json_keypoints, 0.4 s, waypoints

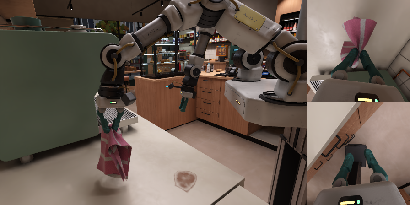R 369 -100 98, 24 7 -97, 27 -96 0, 26. L 551 325 174, 10 15 -98, 76 63 17, 3. Camera 334 705 364, 22 -94 -28, -98 -21 -5
{"right": {"points": [339.6, -108.1, 214.3, 362.8, -78.0, 98.2, 375.1, -122.3, 98.2]}, "left": {"points": [539.9, 307.6, 292.0, 560.2, 332.6, 175.8, 542.6, 317.9, 171.9]}}

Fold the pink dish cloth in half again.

{"right": {"points": [339.6, -107.9, 214.2, 362.9, -77.8, 98.2, 375.1, -122.1, 98.2]}, "left": {"points": [521.9, 288.4, 274.5, 541.6, 316.7, 158.8, 522.0, 300.6, 154.4]}}
